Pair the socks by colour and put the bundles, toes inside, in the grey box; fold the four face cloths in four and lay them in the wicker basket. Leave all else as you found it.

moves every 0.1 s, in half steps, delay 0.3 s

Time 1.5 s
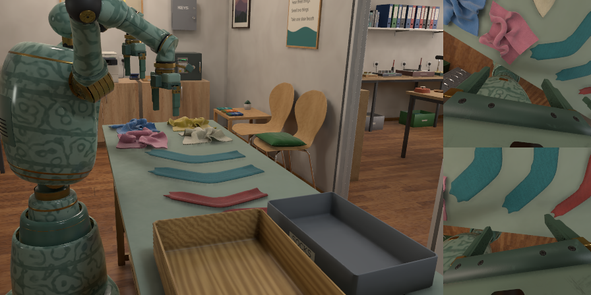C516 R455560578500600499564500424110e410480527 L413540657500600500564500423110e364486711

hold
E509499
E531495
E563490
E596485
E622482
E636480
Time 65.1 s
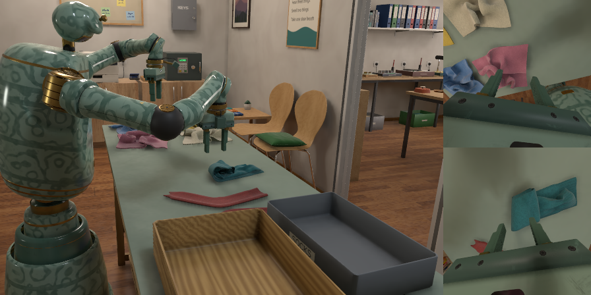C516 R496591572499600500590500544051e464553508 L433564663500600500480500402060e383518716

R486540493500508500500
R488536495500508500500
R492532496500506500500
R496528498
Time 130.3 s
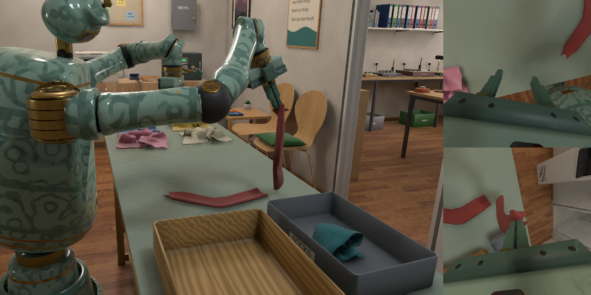C516 R540546531543590508584456531003e493532468 L459564584500600500479501402060e410518637

R469520496500504500500
R467520496500504502500e503510488
R467522496498504502500e501512490
R469522496500504500500
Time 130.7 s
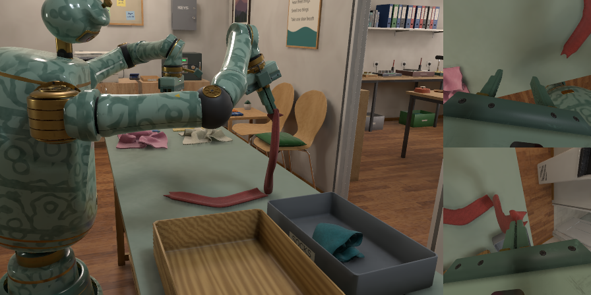C516 R535550531544589508585455528003e494534464 L459564584500600500479500402060e410518637

R473520497500504502500
R475520497500504502500
R475520497500506502500
R473520497502504502500
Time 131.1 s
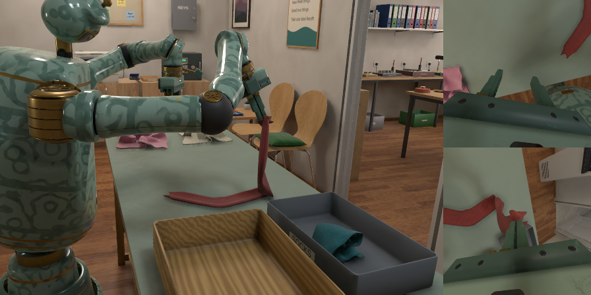C516 R528555530544590506586456526003e494537461 L459564584500600500479501402060e410518637

R475518497502504502500
R475520497502504502500
R476520499502504502500
R475520497500504502500
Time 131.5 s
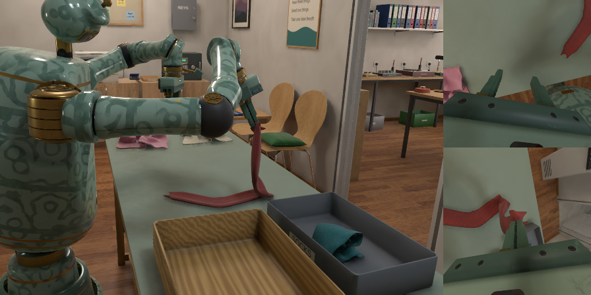C516 R523560529544590506587456522003e494538459 L459564584500600500479500402060e410518637

R475520497500504502500
R477520497502504502500
R477520497502504502500
R476520499502504502500
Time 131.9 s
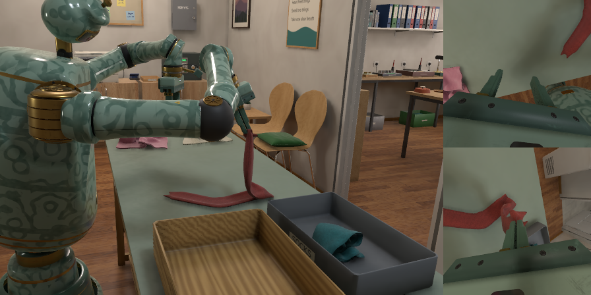C516 R518564529543590506588457519003e495539457 L459564584500600500479500402060e410518637

R476520499502504502500
R477520497502504502500
R479520496e500514498
R486512500500502502500e500512500
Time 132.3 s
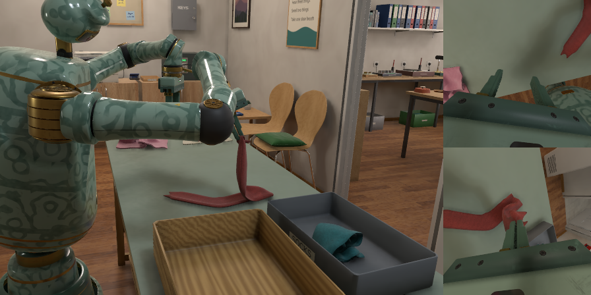C516 R513569529543590506589457515003e495540456 L459564584500600500479500402060e410518637

hold
R498498500
hold
hold
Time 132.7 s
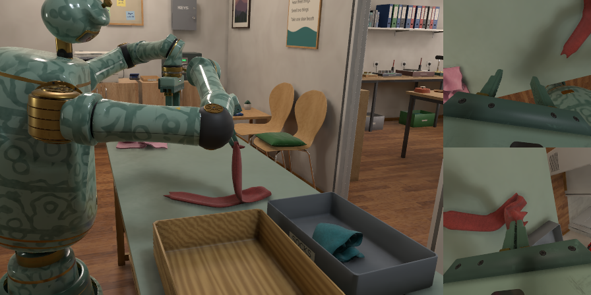C516 R510572529542591506590458513003e495542456 L459564584500600500479500402060e411518637

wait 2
R490506499502502500500
R480516498502504500500
R475520497502506500500
R475520497504506502500
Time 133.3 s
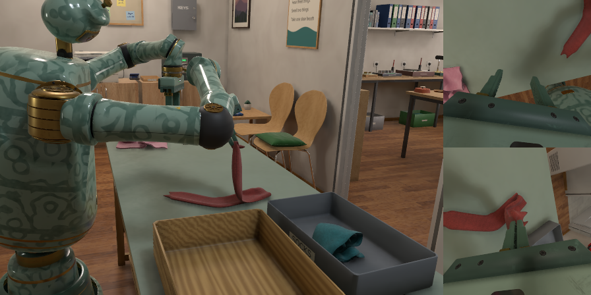C516 R509572529542591507590458513003e495543455 L459564584500600500479501402060e411518637

R475518497504506502500
R476518499502506502500
R478518499502506500500
R478520499504506500500
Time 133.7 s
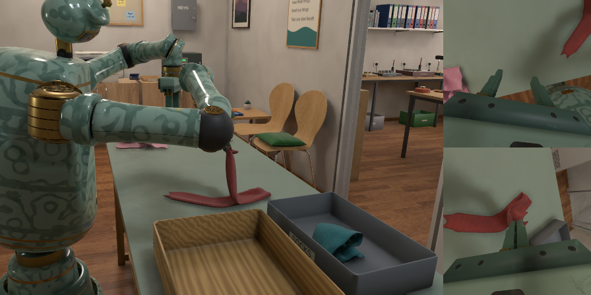C516 R504577528542590507590457508003e494544455 L459564584500600500479501402060e411518637

R477520497504506502500
R477520497502506502500
R476520499502506500500
R476518499504506500500e497516504
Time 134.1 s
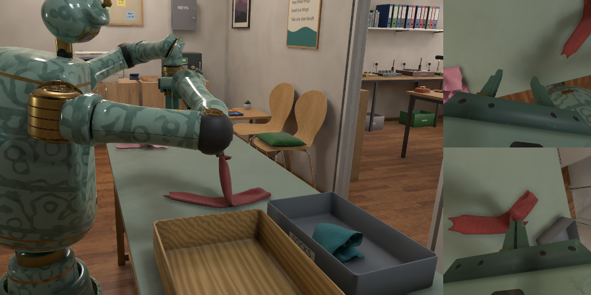C516 R500581528542590508590457502003e494545454 L459564584500600500479501402060e411518637

R478520499504506502500e496518502
R480520498502506502500
R478520499502504500500
R478520499502504500500
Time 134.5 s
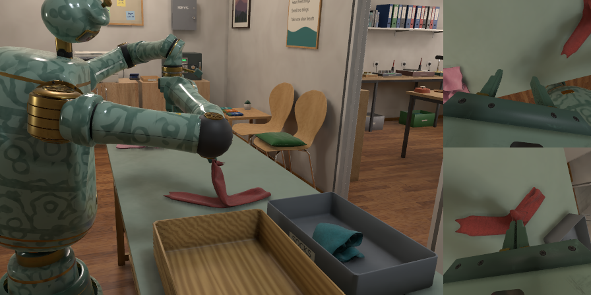C516 R495586528543590508590457497003e494548455 L459564584500600501479501402060e410518637

R477520497504506502500
R477520497504506502500
R480522498502506502500
R480520500502508502500
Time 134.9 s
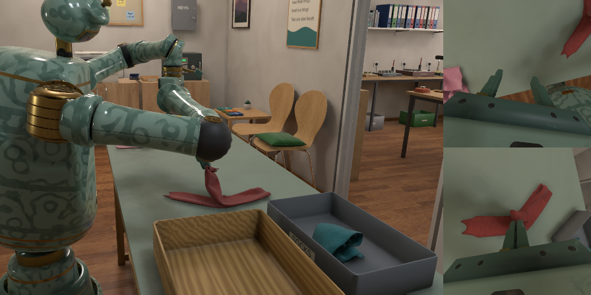C516 R490591527543590508590458493003e494550456 L459564584500600500479501402060e410518637

R478520499502508502500
R477522497504506502500
R480522498504506502500
R480520498502508502500
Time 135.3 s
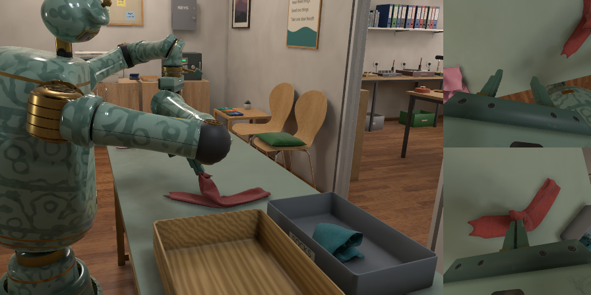C516 R486596527542590508590459487003e493551457 L459564584500600500479501402060e410518637

R480520498502508502500e497516508
R480522498502506502500
R480522498504506502500
R480520498504508502500
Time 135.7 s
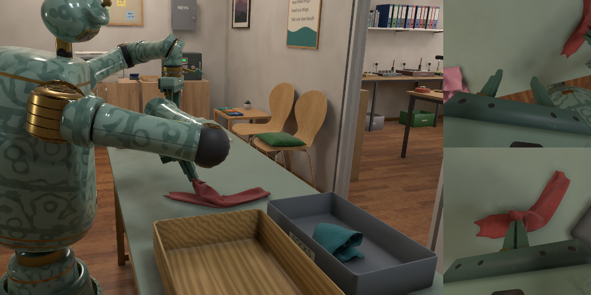C516 R481600527542590508590460481003e493554458 L459564584500600500479501402060e410518637

R480522498502508502500
R480522500502506502500
R480522498504506502500
R482520498504506502500
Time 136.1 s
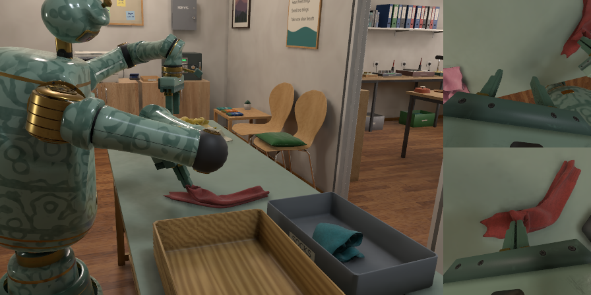C516 R477606527542591508589461475003e492557460 L459564584500600501479501402060e410518637

R488512499502504500500
R496504500500502500500
hold
hold
